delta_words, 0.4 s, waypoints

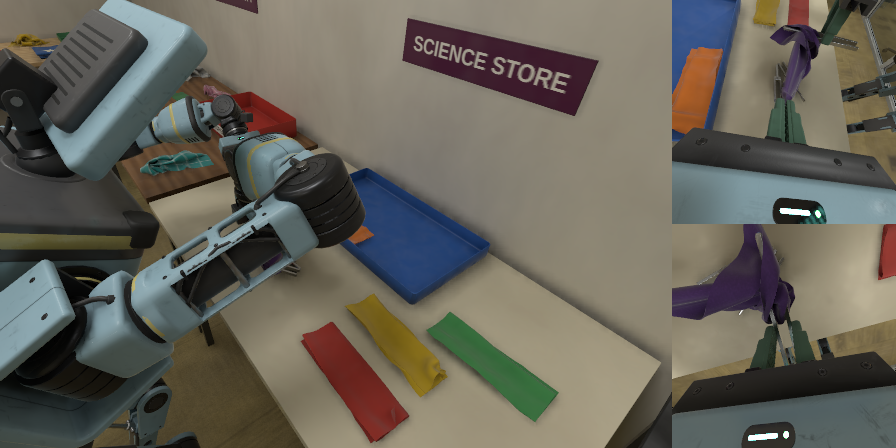R -165 573 660, 0 100 1, 52 1 -85, 22. L -212 536 888, 40 62 -68, -86 0 -51, 2. Base. Camera 714, 1 62 79, 100 -2 0

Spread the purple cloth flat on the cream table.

R near 1 tipaway 0 close 9 L left 5 away 11 tipaway 0 close 2 B500500500
